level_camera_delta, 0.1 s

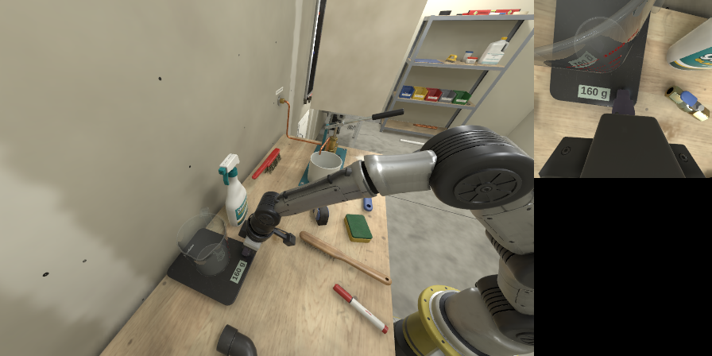R -63 521 265, -30 95 10, 31 0 95, 0. Camera 555, 0 65 76, 100 0 0

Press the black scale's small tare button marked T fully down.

R500505500500500500501
